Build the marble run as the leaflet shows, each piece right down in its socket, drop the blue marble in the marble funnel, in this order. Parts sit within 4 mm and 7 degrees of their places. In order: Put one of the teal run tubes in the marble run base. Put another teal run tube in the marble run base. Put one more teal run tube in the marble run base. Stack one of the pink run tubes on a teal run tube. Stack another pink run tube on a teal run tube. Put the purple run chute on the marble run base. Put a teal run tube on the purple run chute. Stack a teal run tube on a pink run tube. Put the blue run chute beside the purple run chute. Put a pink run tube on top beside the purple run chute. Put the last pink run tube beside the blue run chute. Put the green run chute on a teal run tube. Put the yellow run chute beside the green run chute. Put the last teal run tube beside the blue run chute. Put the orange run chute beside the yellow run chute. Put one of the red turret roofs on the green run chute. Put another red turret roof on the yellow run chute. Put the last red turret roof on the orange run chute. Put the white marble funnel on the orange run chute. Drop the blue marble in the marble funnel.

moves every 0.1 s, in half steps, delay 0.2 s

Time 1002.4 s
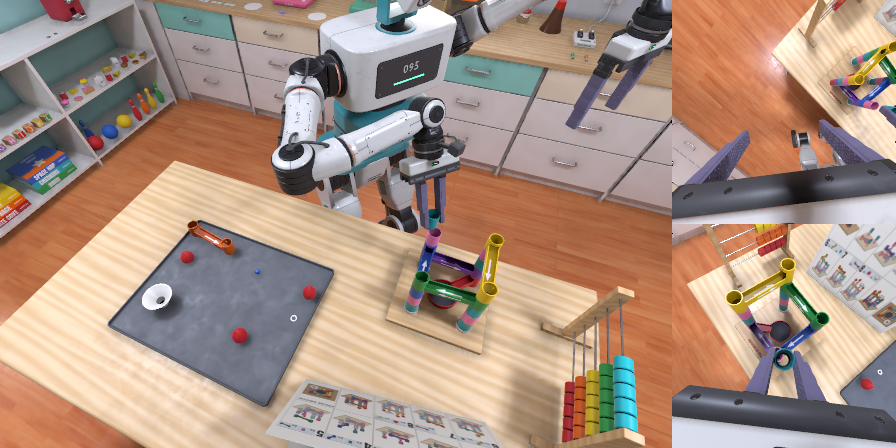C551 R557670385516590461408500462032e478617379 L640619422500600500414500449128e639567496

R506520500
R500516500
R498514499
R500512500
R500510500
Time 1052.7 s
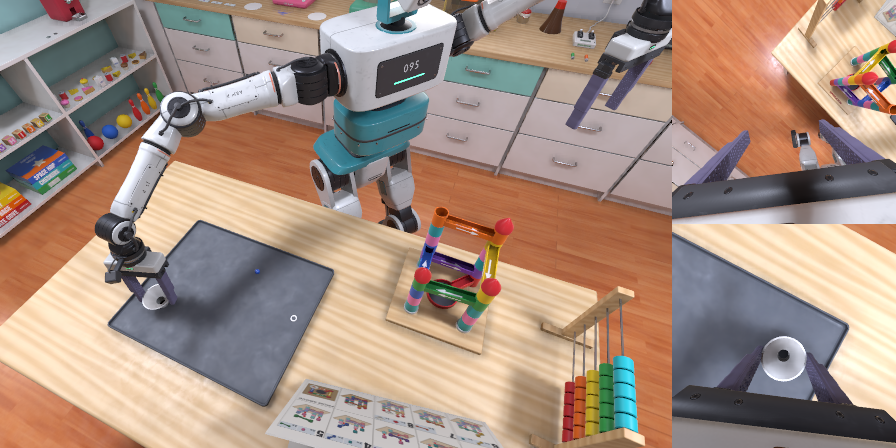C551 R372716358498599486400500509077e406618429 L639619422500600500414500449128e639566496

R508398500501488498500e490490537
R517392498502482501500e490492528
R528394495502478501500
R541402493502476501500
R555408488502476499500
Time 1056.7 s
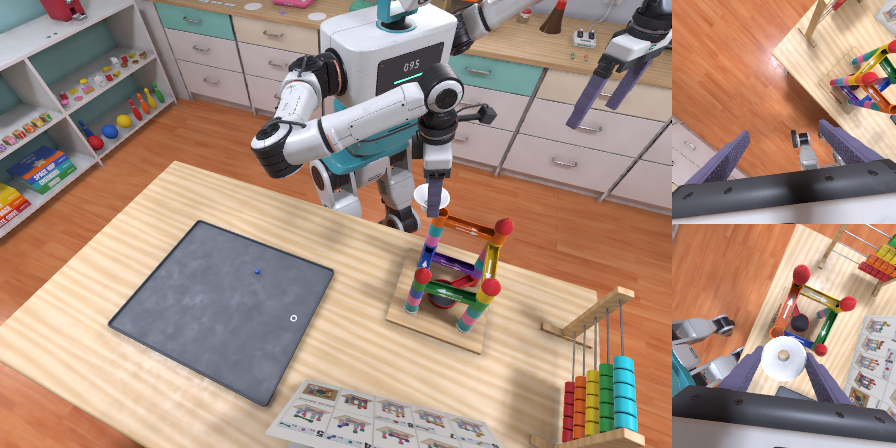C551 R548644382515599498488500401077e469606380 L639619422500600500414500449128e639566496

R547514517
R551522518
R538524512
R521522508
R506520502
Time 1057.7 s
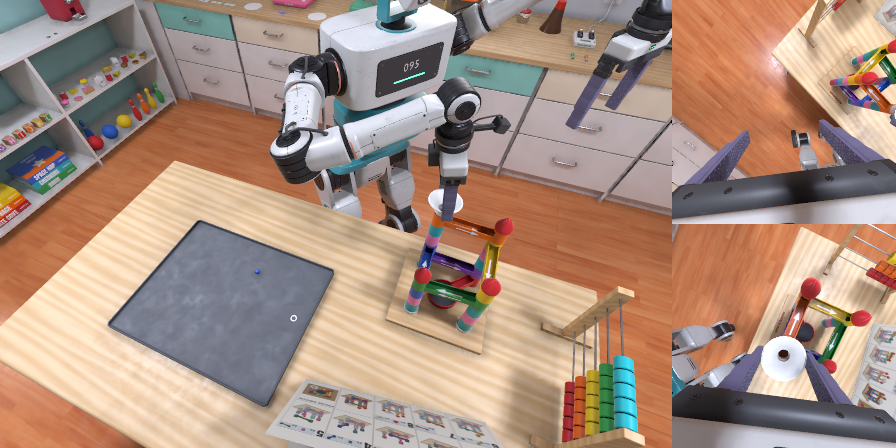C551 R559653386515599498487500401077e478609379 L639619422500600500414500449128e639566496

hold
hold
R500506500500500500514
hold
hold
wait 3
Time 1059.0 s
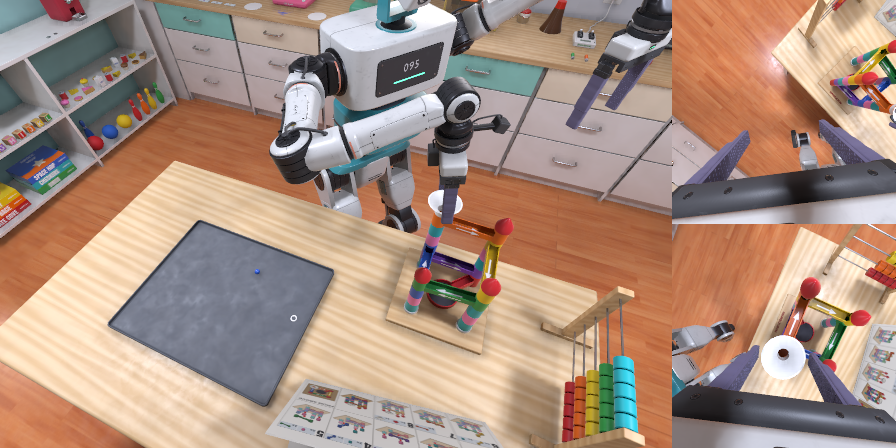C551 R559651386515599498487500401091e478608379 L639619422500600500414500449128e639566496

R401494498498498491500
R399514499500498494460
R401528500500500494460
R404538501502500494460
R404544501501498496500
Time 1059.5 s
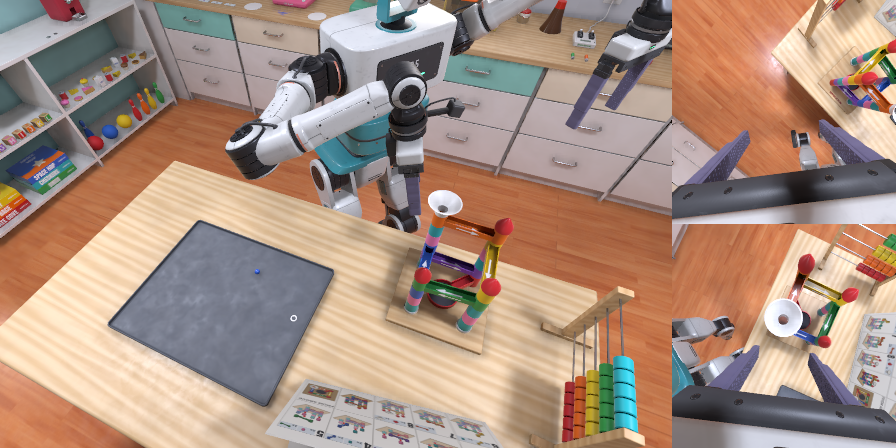C551 R534646385523597496488499401091e447611385 L639619422500600500414500449128e639566496

R407546499501498496465
R407546498
R405544497500500500500
R403544498
R403544498
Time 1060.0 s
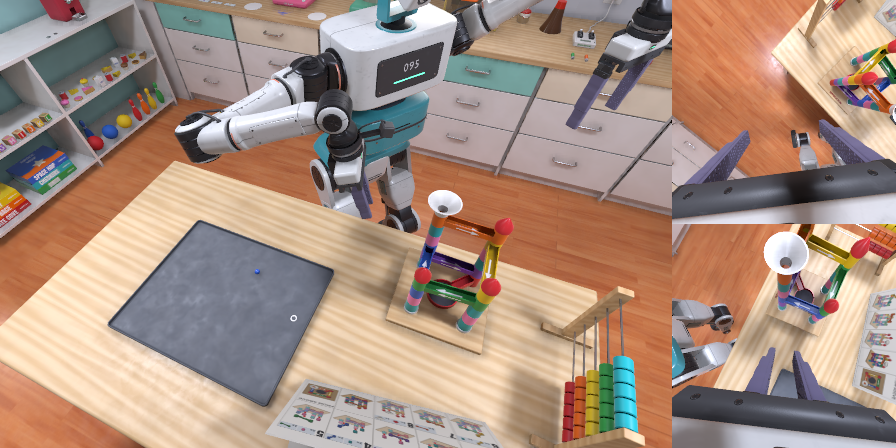C551 R509658385527596497489500401033e418614408 L639619422500600500414500449128e639566496

R403544498501500502500e447486595
R404544496500500506500e462486585
R404544495500498508500e471482577
R402548496502498509500e480484567
R404550496501500511500
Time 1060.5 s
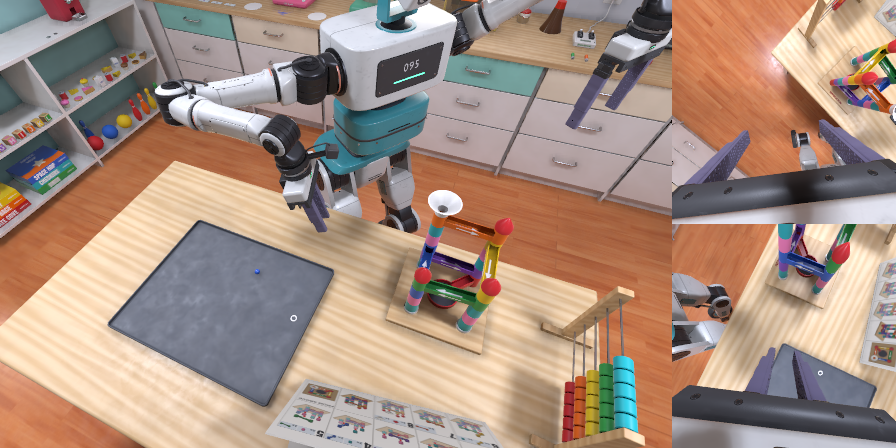C551 R482670385525597497489500401033e404609433 L639619422500600500414500449128e639566496

R405554497501500513500
R407558498501500513500
R411560499501500513500
R416566498500500515500
R420572497500498516500e499498502
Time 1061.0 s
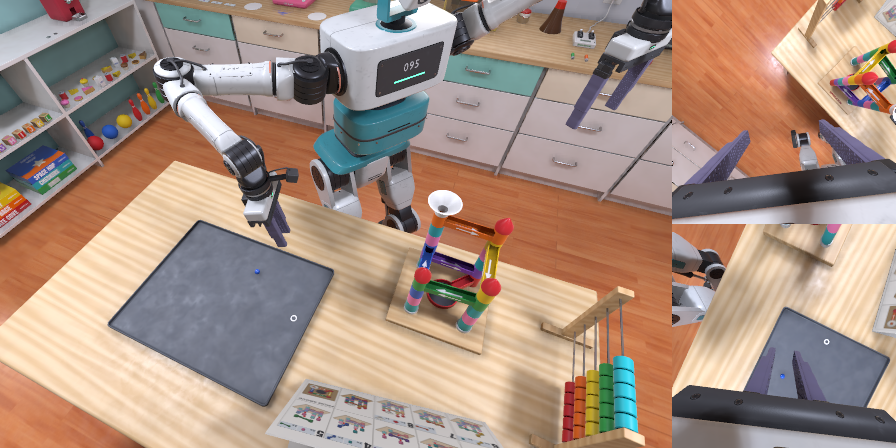C551 R456685384516599499490500401033e402604445 L639619422500600500414500449128e639566496

R430576498502498517500
R447572498502500515500
R463560500501500511500
R479538501500500508500
R492516500499500504500
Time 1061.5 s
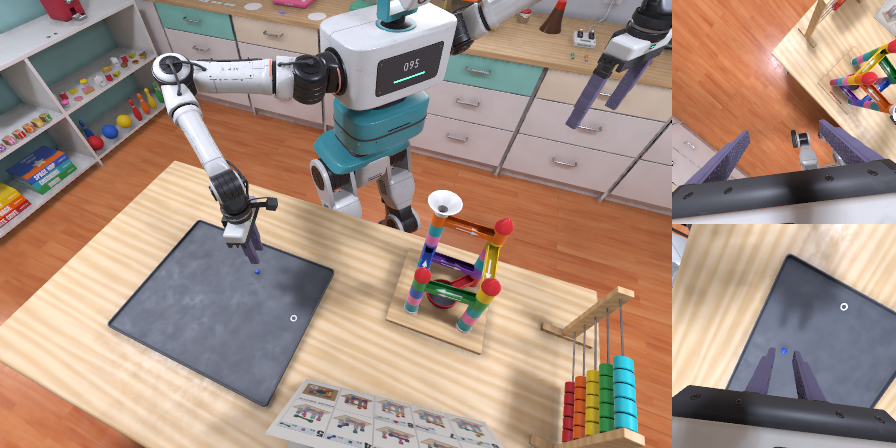C551 R437705384502600501491501400033e403604441 L639619422500600500414500449128e639566496

hold
hold
R501520498
R501544498
R501564498
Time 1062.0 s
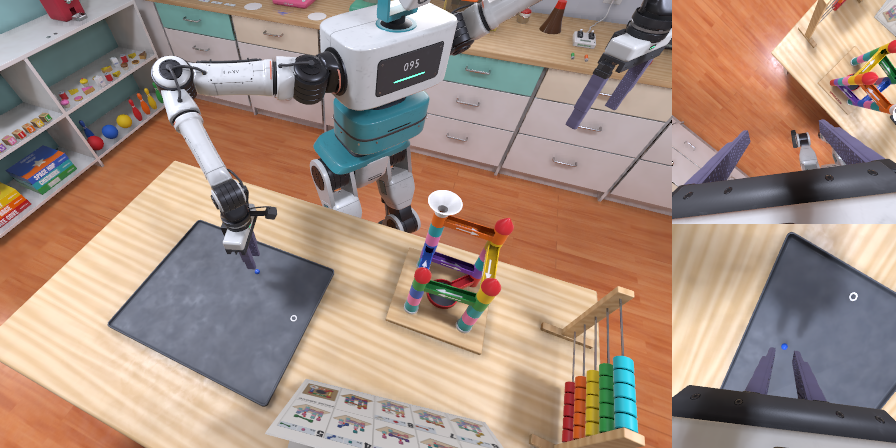C551 R436708383500600500491500400033e403604440 L639619422500600500414500449128e639566496

R500568500
R500548500
R500522500e503512490
R500506500
hold
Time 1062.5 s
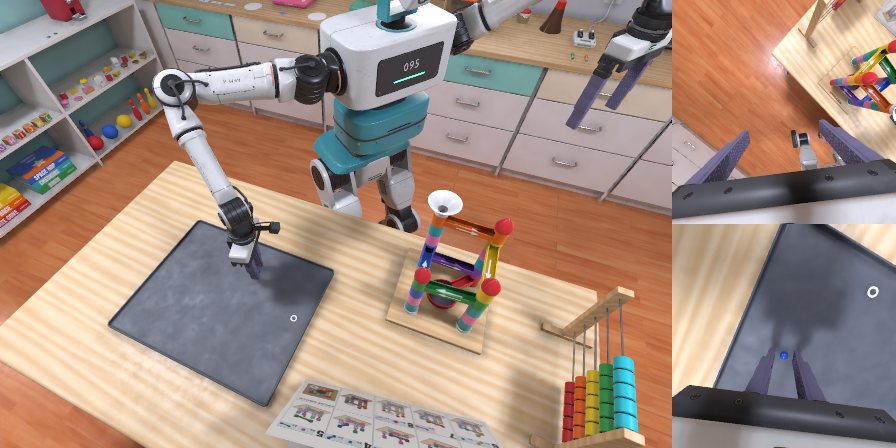C551 R436723383500600500491500400033e405607432 L639619422500600500414500449128e639566496

R500500500
R500500500500500500468
hold
hold
hold
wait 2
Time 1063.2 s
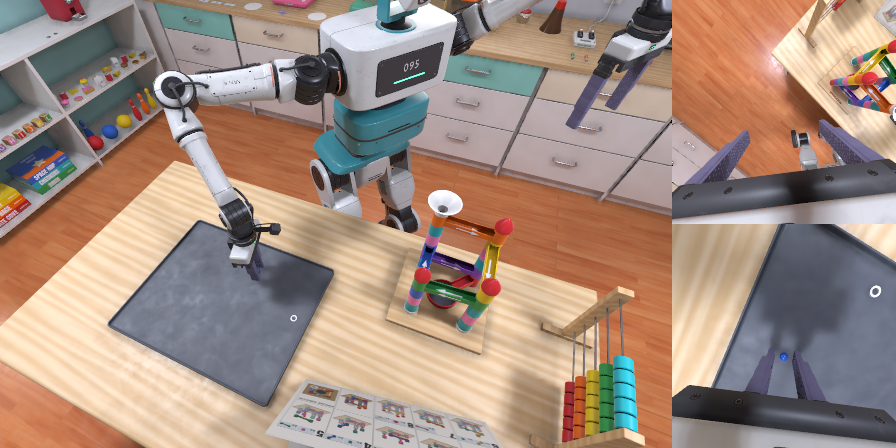C551 R436724383500600500491500400018e405608432 L639619422500600500414500449128e639566496

R500496500
R500472500
R502444499
R511420499500498492500
R521404498498494483500e488486559
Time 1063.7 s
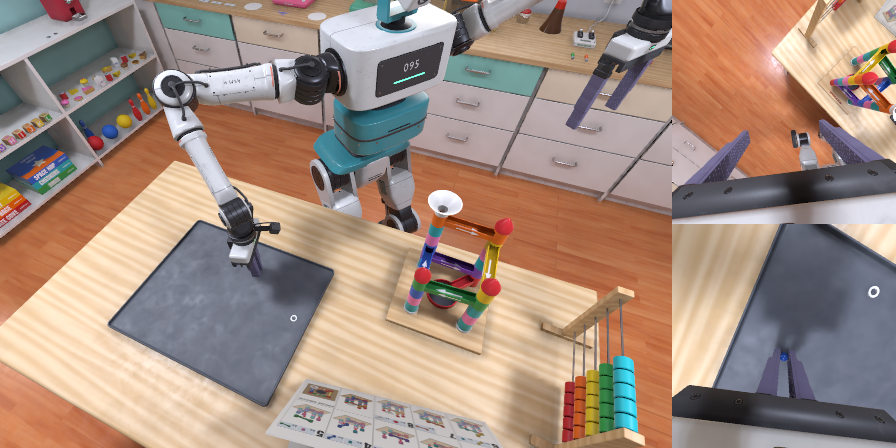C551 R436721383500600500491500400014e404607433 L639619422500600500414500449128e639566496

R536400495498492477500e489494557
R550402493499492473500e493504542
R561408490502490471500
R568412487502488471500
R575416485501488473500
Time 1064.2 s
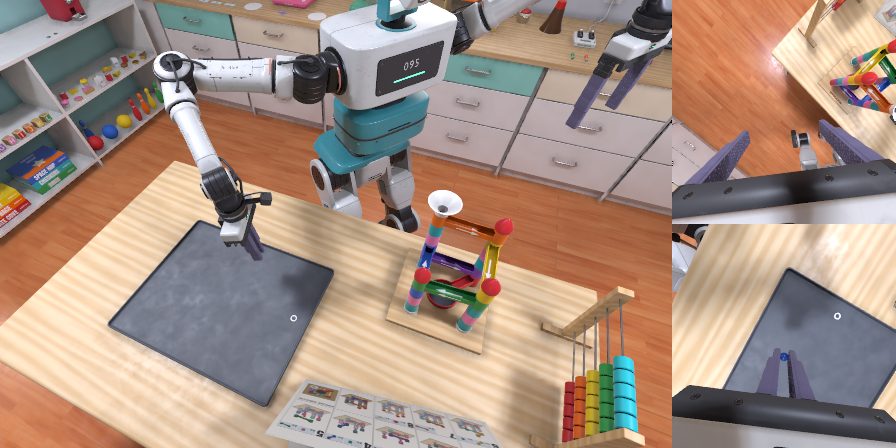C551 R443696382516599498496499400014e402605447 L639618422500600500414500449128e639566496

R579420482501490475500
R584426481501490480500
R586430482503490482500
R588434482502488486500
R588438481501488488500
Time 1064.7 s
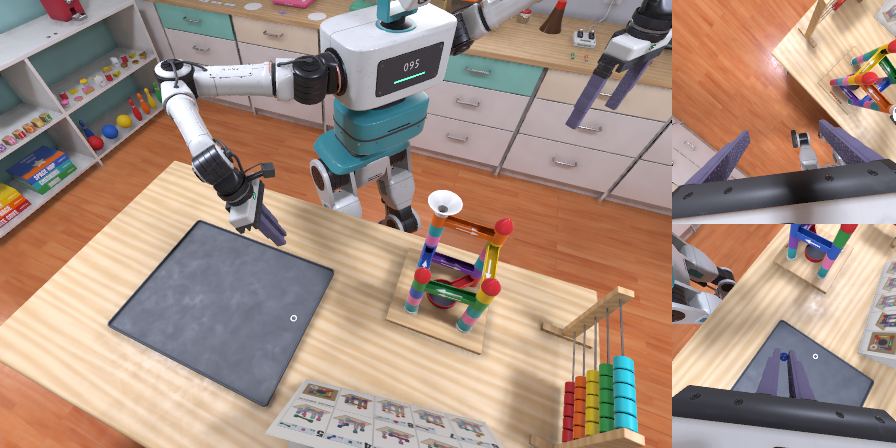C551 R463673378538593502506500400014e402607442 L639619422500600500414500449128e639566496

R590444481500490492500
R592448484500490494500
R595454487501488498500
R596458489499488502500
R597464493498488506500
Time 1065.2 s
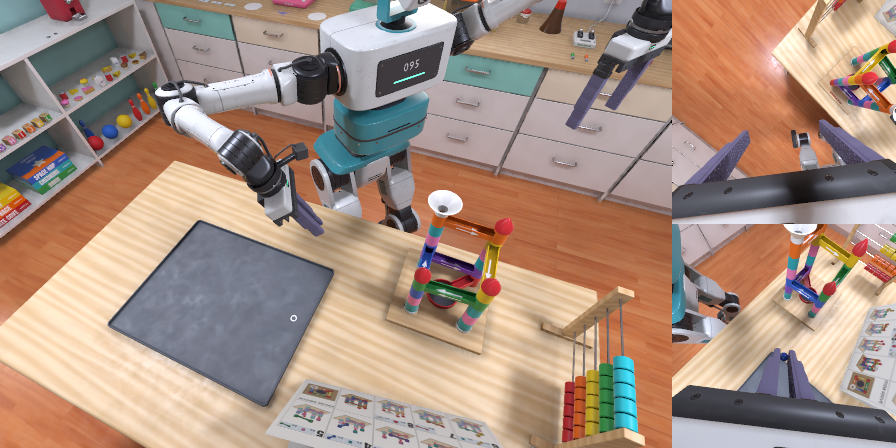C551 R488657373545589508516500401014e408611423 L639619422500600500414500449128e639566496

R598468500498488508500e574502410 Le499500502
R597470508495488511500
R597472516494488515500
R595476524493488517500
R594476528493488519500
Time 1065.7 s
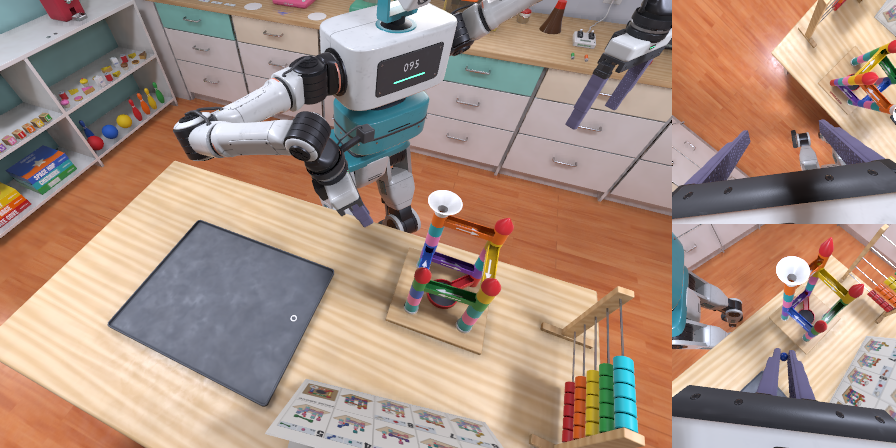C551 R517646373537592511529500404014e433612393 L639619422500600500414500449128e639566496

R593478532492488521500
R592484535490486522500
R591492537487486524500e627448477
R590500535487486524500e619426495
R576510527488488522500e606438506
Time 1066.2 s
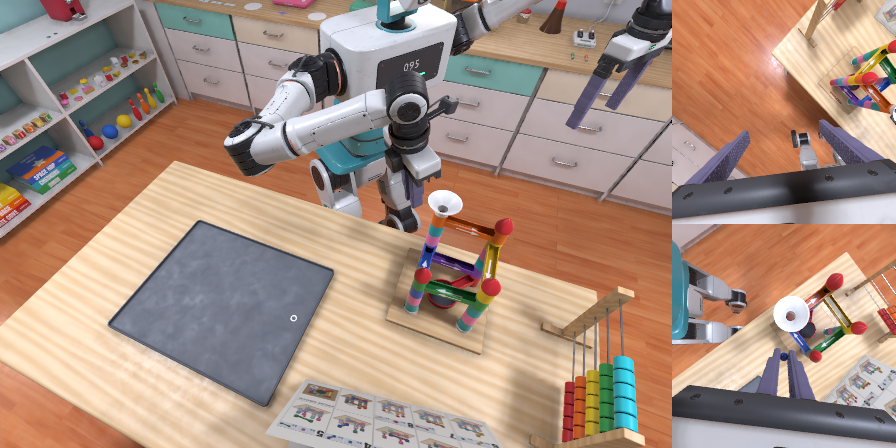C551 R543641381516598507541500409014e467603380 L639619422500600500414500449128e639566496

R557520518491490516500e583470508
R531516508496494507500
R510506503
hold
R500500500500500500500
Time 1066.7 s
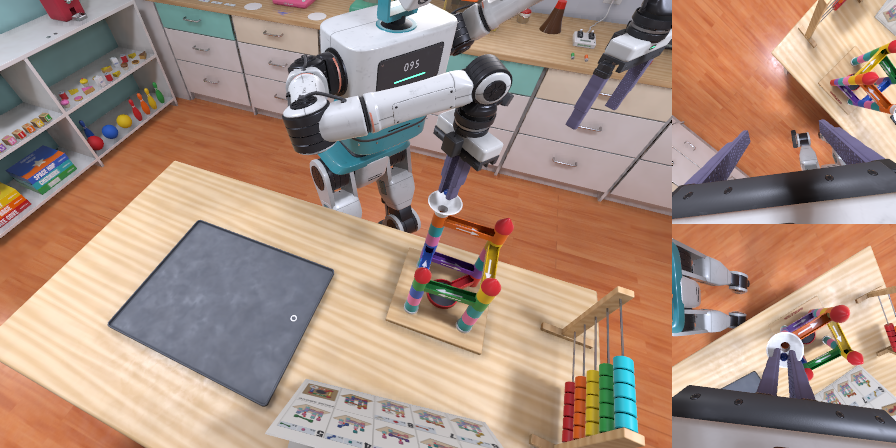C551 R558643386500600500548500412014e485594382 L640619422500600500414500449128e639566496

hold
R500502500
R500514500
R501528498
R501534498
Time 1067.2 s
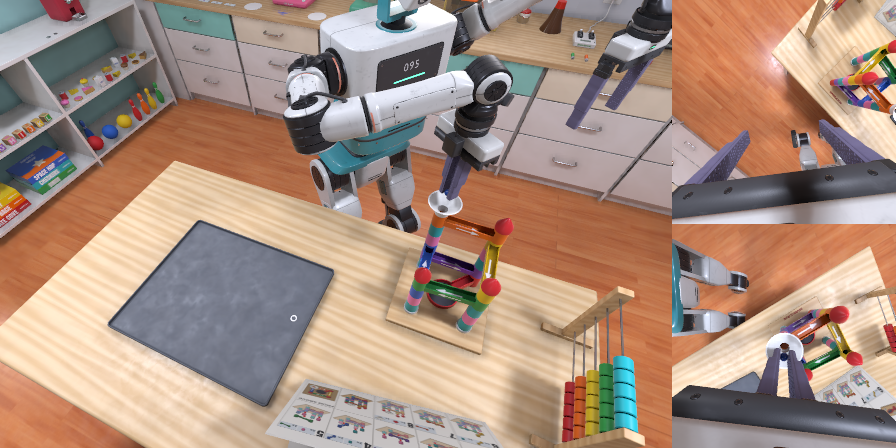C551 R558644386500600500548500412014e485595381 L639619422500600500414500449128e639566496

R501532498
R501520498
hold
hold
hold
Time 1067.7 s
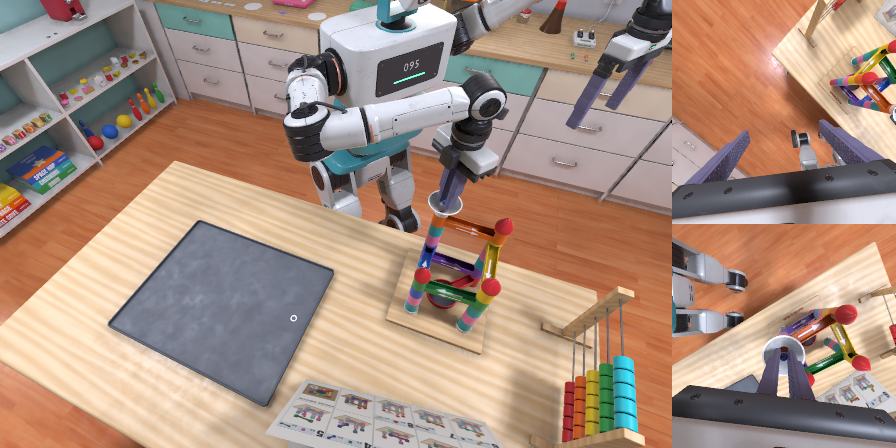C551 R558651386500600500548500412014e485598381 L639619422500600500414500449128e639566496

R500500500500500500511
hold
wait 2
R500486500
R500460500
R501440519501500496500
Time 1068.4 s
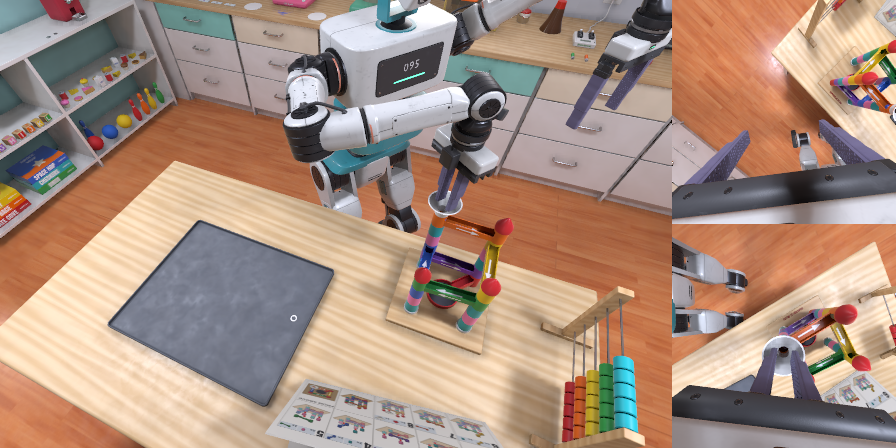C551 R558651386500600500548500412025e485598381 L639619422500600500414500449128e639566496

R505430549505500491500
R508438577507500489540
R509454598506500491540
R510470606503500497540
R512478607499500504537e544460520
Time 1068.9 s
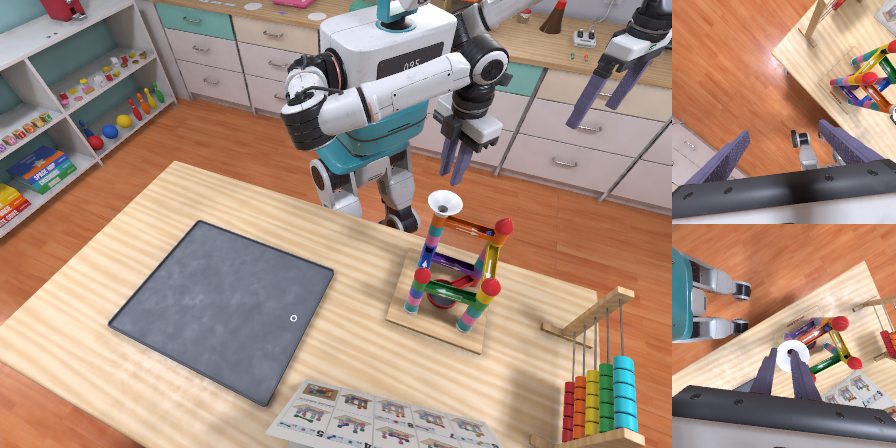C551 R560635398506600503548500412025e485590383 L639619422500600500414500449128e639566496

R513482597495500509500
R511488582495500511500
R508494554495500509500e538466527
R504498522499500504500e512478516
R501498504
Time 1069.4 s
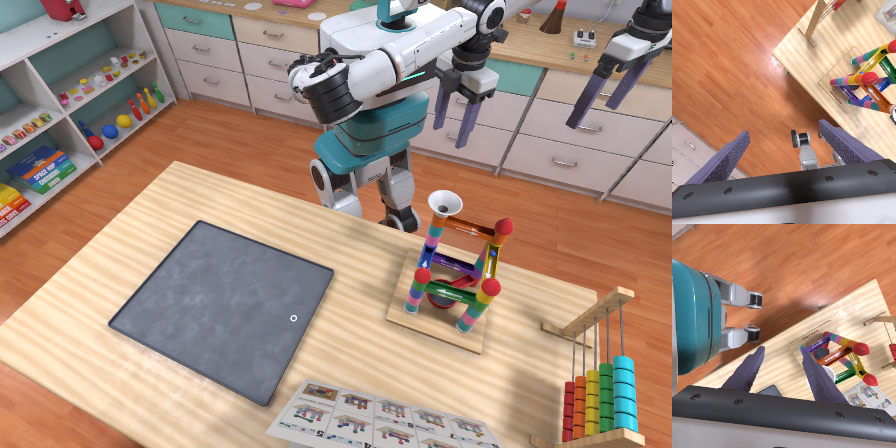C551 R562630422502600500548499412070e497582388 L640619422500600500414500449128e639566496

hold
hold
hold
hold
hold
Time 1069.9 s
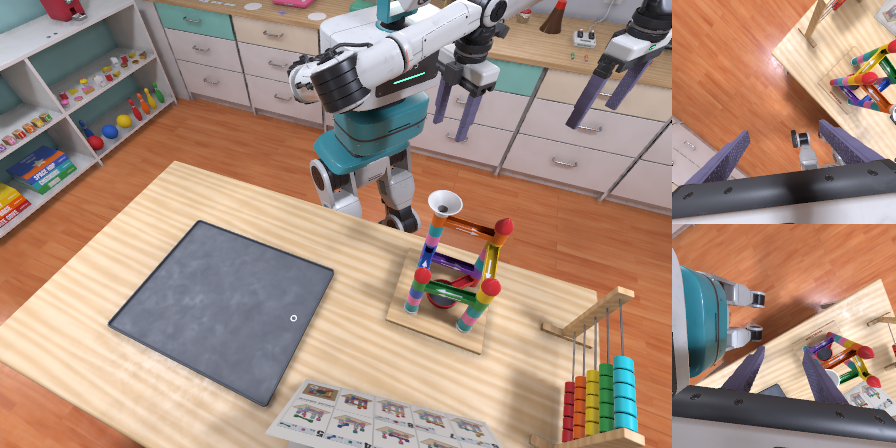C551 R563630425500600500548500412070e498579390 L639619422500600500414500449128e639566496

hold
hold
hold
hold
hold
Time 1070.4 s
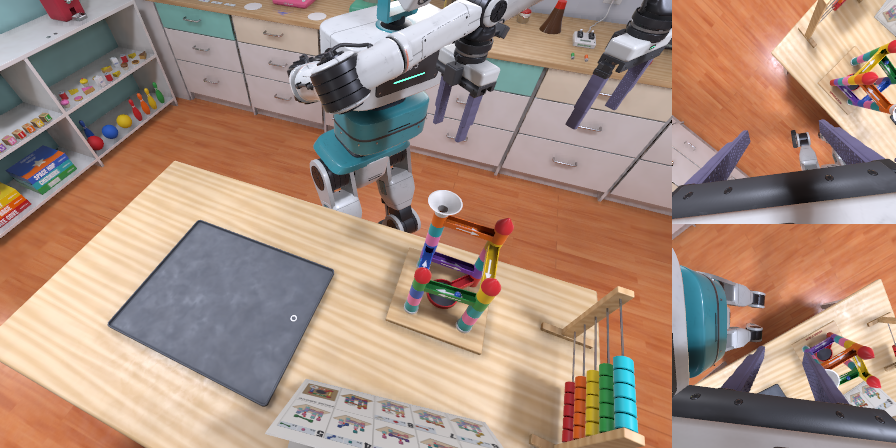C551 R563630425500600500548500412070e498579390 L639619422500600500414500449128e639566496

hold
hold
hold
hold
hold
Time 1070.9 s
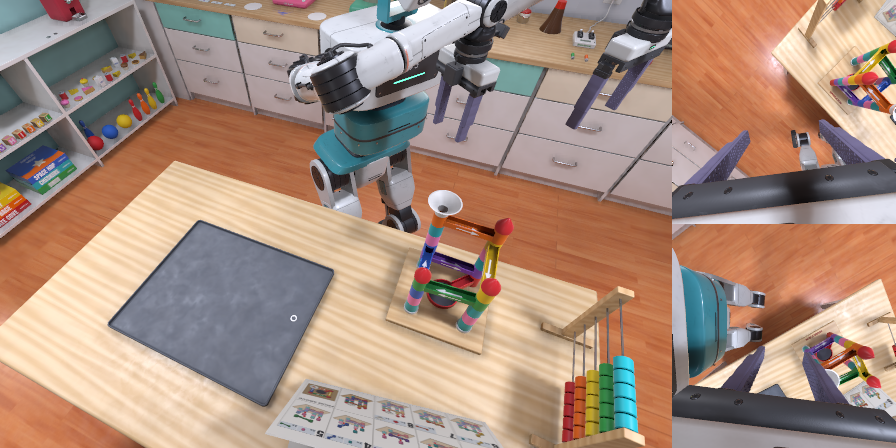C551 R563630425500600500548500412070e498579390 L639619422500600500414500449128e639566496

hold
hold
hold
hold
hold
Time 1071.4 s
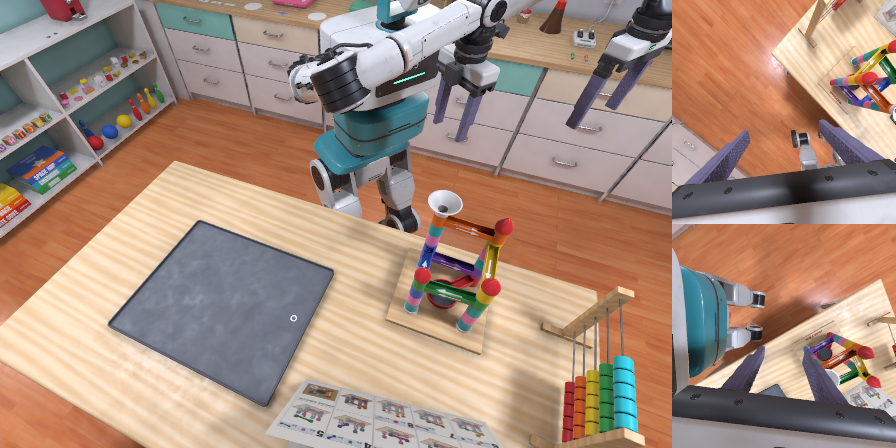C551 R563630425500600500548500412070e498579390 L639619422500600500414500449128e639566496

hold
hold
hold
hold
hold
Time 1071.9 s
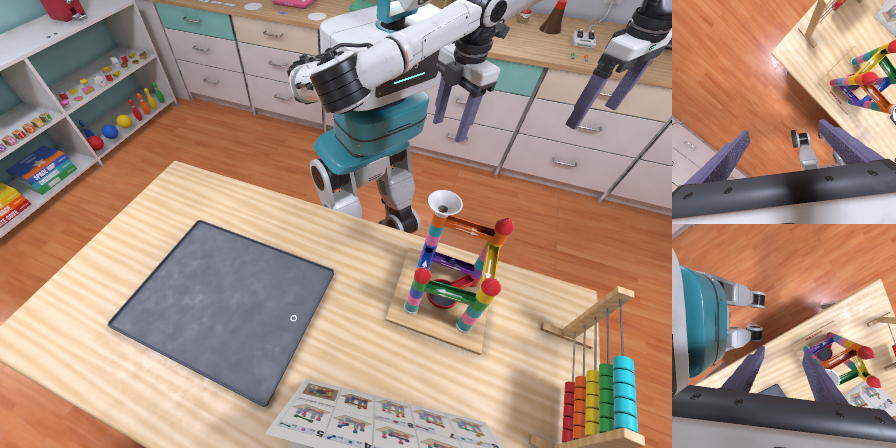C551 R563630425500600500548500412070e498579390 L639619422500600500414500449128e639566496

hold
hold
hold
hold
hold
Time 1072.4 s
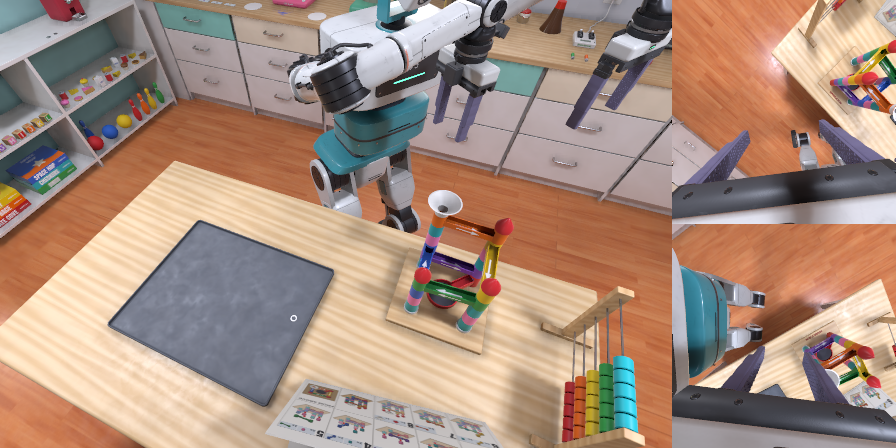C551 R563630425500600500548500412070e498579390 L639619422500600500414500449128e639566496

hold
hold
hold
hold
hold
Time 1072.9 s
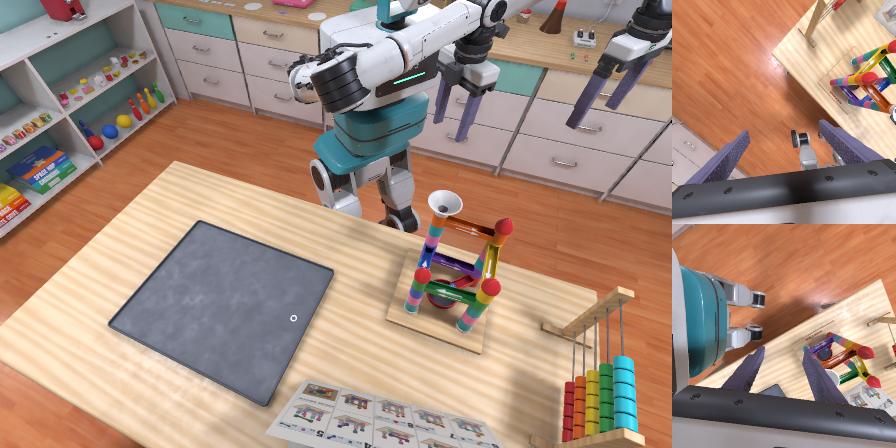C551 R563630425500600500548500412070e498579390 L639619422500600500414500449128e639566496

hold
hold
hold
hold
hold
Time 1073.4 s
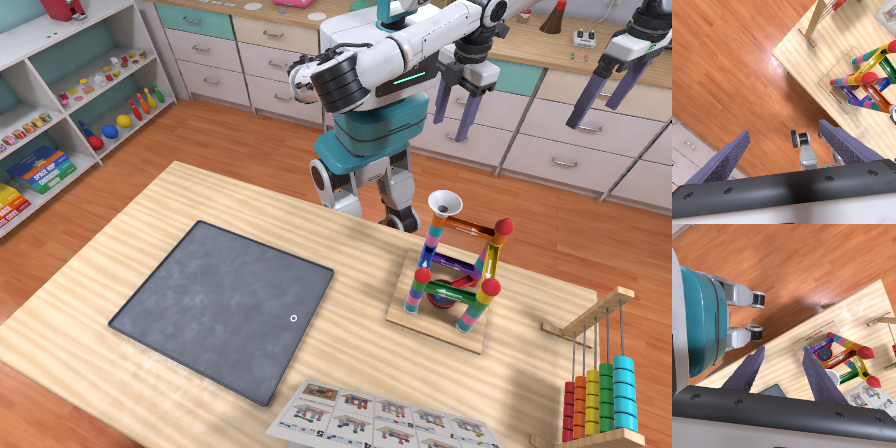C551 R563630425500600500548500412070e498579390 L639619422500600500414500449128e639566496

hold
hold
hold
hold
hold
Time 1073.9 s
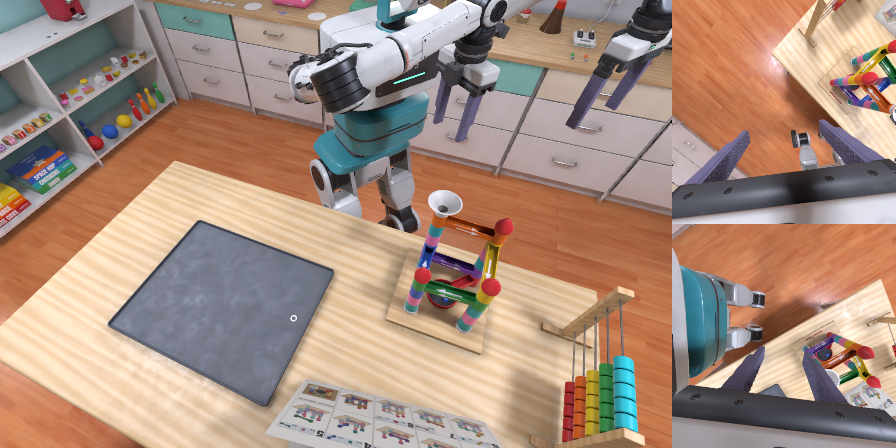C551 R563630425500600500548500412070e498579390 L639619422500600500414500449128e639566496

hold
hold
hold
hold
hold
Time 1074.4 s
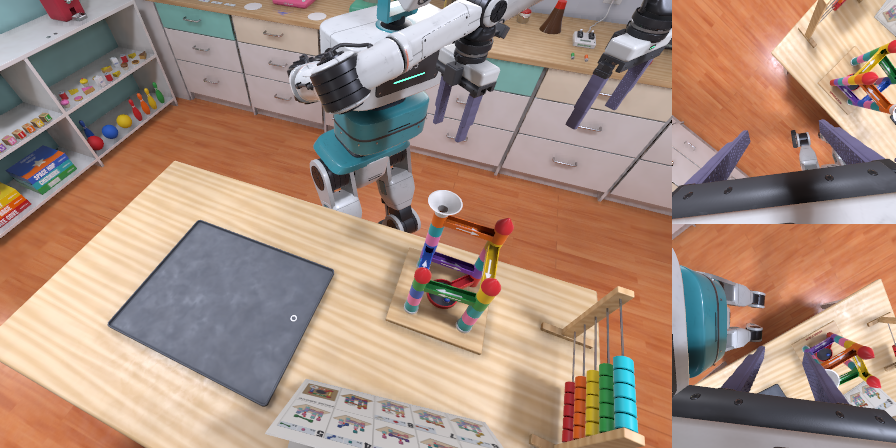C551 R563630425500600500548500412070e498579390 L639619422500600500414500449128e639566496

hold
hold
hold
hold
hold
